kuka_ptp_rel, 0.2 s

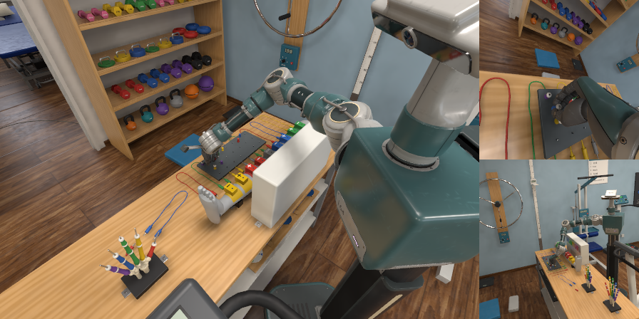R joints 61 76 -97 88 41 -65 116, 439 -548 811, 0 0 -100, 18 -98 0, 5, tips 15 37 124, 21 57 125, 4 56 126, -13 51 122, -28 53 109. Torso joints 748. Base. Camera 340 265 1577, -4 -73 -68, -100 6 -1

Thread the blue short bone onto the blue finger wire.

PTP_REL {A1 2.59, A2 1.53, A3 2.08, A4 4.11, A5 0.85, A6 -4.23, A7 -3.70}
GRIP(0.0)
SET_thumb({thumb_x 0.1, thumb_y 2.3, thumb_z -0.2})
SET_middle({middle_x 1.0, middle_y -0.5, middle_z -0.1})
